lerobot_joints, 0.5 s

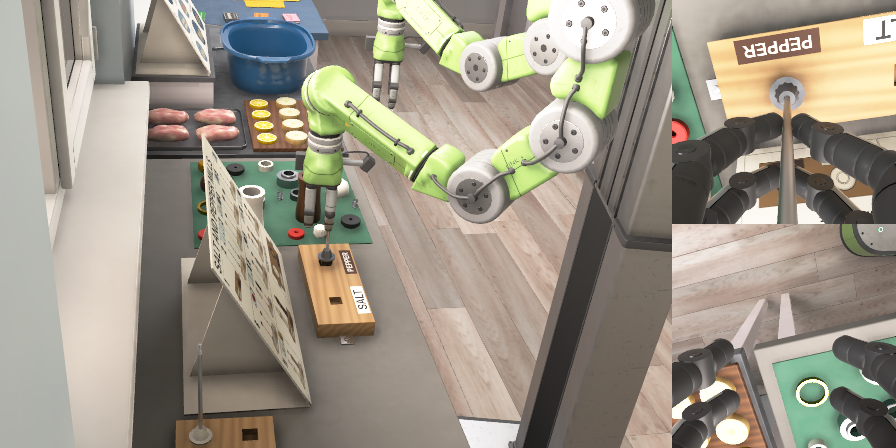R joints 50 -27 74 64 122 145 -18, 318 -483 188, 0 0 -100, 0 100 0, 60, tips 18 -38 146, 18 38 147, -18 38 147, -18 -38 147. L joints -31 0 29 82 124 142 67, 436 -13 122, 0 0 -100, -4 100 0, 2, tips 19 10 146, 18 -8 147, -18 -7 146, -18 5 146. Torso joints 794. Base. Camera 413 1271 887, -1 -86 -51, -100 -4 8
{"right_j1.pos": 50.2, "right_j2.pos": -26.7, "right_j3.pos": 74.3, "right_j4.pos": 63.6, "right_j5.pos": 122.4, "right_j6.pos": 144.8, "right_j7.pos": -17.8, "right_grip.pos": 47, "right_thumb_x.pos": 18.4, "right_thumb_y.pos": -37.9, "right_thumb_z.pos": 146.3, "right_index_x.pos": 18.4, "right_index_y.pos": 38.0, "right_index_z.pos": 146.5, "right_middle_x.pos": -18.4, "right_middle_y.pos": 38.0, "right_middle_z.pos": 146.5, "right_ring_x.pos": -18.4, "right_ring_y.pos": -37.9, "right_ring_z.pos": 146.5, "left_j1.pos": -30.6, "left_j2.pos": -0.2, "left_j3.pos": 28.8, "left_j4.pos": 81.7, "left_j5.pos": 124.5, "left_j6.pos": 142.1, "left_j7.pos": 67.1, "left_grip.pos": 2, "left_thumb_x.pos": 18.5, "left_thumb_y.pos": 10.5, "left_thumb_z.pos": 146.2, "left_index_x.pos": 18.4, "left_index_y.pos": -7.7, "left_index_z.pos": 146.7, "left_middle_x.pos": -18.4, "left_middle_y.pos": -7.3, "left_middle_z.pos": 146.2, "left_ring_x.pos": -18.4, "left_ring_y.pos": 4.9, "left_ring_z.pos": 146.2, "t1.pos": 794.4, "forward.pos": 0.0, "left.pos": 0.0, "turn_left.pos": 0.0}

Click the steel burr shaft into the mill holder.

{"right_j1.pos": 50.2, "right_j2.pos": -26.7, "right_j3.pos": 74.3, "right_j4.pos": 63.6, "right_j5.pos": 122.4, "right_j6.pos": 144.8, "right_j7.pos": -17.8, "right_grip.pos": 48, "right_thumb_x.pos": 18.4, "right_thumb_y.pos": -38.1, "right_thumb_z.pos": 146.3, "right_index_x.pos": 18.4, "right_index_y.pos": 38.3, "right_index_z.pos": 146.5, "right_middle_x.pos": -18.4, "right_middle_y.pos": 38.3, "right_middle_z.pos": 146.5, "right_ring_x.pos": -18.4, "right_ring_y.pos": -38.3, "right_ring_z.pos": 146.5, "left_j1.pos": -30.8, "left_j2.pos": 0.6, "left_j3.pos": 28.8, "left_j4.pos": 81.0, "left_j5.pos": 124.4, "left_j6.pos": 142.3, "left_j7.pos": 66.6, "left_grip.pos": 0, "left_thumb_x.pos": 18.5, "left_thumb_y.pos": 6.3, "left_thumb_z.pos": 144.5, "left_index_x.pos": 18.4, "left_index_y.pos": -0.5, "left_index_z.pos": 143.7, "left_middle_x.pos": -18.4, "left_middle_y.pos": -2.0, "left_middle_z.pos": 143.9, "left_ring_x.pos": -18.4, "left_ring_y.pos": -1.8, "left_ring_z.pos": 143.3, "t1.pos": 794.5, "forward.pos": 0.1, "left.pos": 0.1, "turn_left.pos": 0.0}
